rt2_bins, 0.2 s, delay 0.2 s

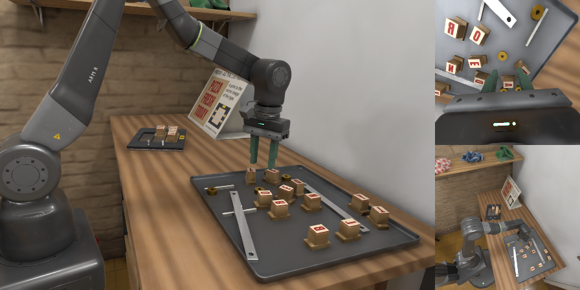R 584 -109 85, 0 1 -100, -33 94 1, 43. Base. Camera 78 -677 365, 51 80 -31, 85 -52 5

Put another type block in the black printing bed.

0 130 106 128 128 127 125 156 128 128 128
